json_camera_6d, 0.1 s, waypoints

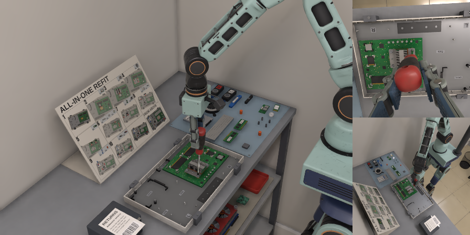R 67 67 1399, 4 79 61, -37 58 -73, 30. Base. Camera 1077, -3 -80 -60
{"arm": {"position": [0.067, 0.067, 1.399], "rotation": [0.928, 0.194, -0.319, -0.371, 0.579, -0.726], "gripper": 0.030}, "base": [0.000, 0.000, 0.000]}

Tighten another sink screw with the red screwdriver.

{"arm": {"position": [0.067, 0.069, 1.399], "rotation": [0.847, 0.292, -0.445, -0.530, 0.535, -0.658], "gripper": 0.021}, "base": [0.000, 0.000, 0.000]}
